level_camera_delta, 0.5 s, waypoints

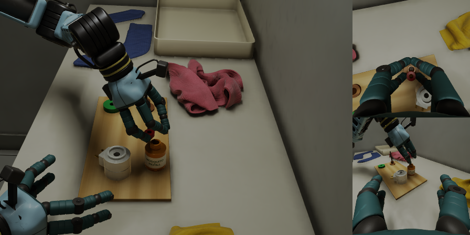R -143 475 454, 58 20 79, 81 0 -59, 112, tips 19 -66 131, 19 66 131, -19 66 131, -19 -66 131. L -19 482 625, 50 86 -10, -21 1 -98, 0, tips 19 5 131, 19 -7 131, -19 -16 131, -19 16 131. Camera 587, 3 59 81, 100 -4 0

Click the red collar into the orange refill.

R500500500500500500500t500500500i500500500m500500500r500500500 L508502498500500500500t500498499i500504498m500504499r500496499
